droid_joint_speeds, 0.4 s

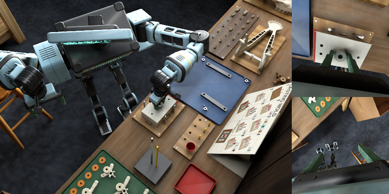R joints 30 131 36 109 138 -98 38, 380 -322 279, 0 0 -100, 0 -100 0, 110. L joints 141 37 -92 108 105 -94 95, 483 145 92, 0 0 -100, 40 -92 0, 42. Torso joints 280. Base. Camera 1021 -187 1201, -47 22 -85, 45 89 -1

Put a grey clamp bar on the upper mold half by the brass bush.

[0.00, 0.00, 0.00, 0.00, 0.00, 0.00, 0.00, 0.00, 0.07, 0.00, 0.07, -0.06, 0.09, -0.10, -0.04, 0.62, 0.000, 0.000, 0.000, 0.000]
